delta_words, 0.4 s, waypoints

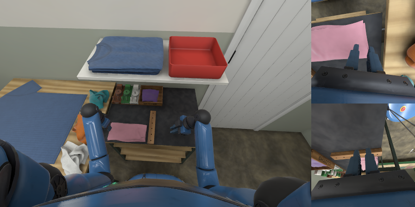R 105 699 305, -49 87 10, -6 8 -100, 15. L -301 723 331, 4 100 7, -93 1 37, 23. Head 3 54. Camera 794, 0 81 58, 100 0 0

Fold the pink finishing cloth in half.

R right 39 down 4 away 7 tipnear 2 ccw 1 tipleft 4 L left 2 down 11 away 10 tipnear 4 ccw 16 tipright 2 open 8 E501500
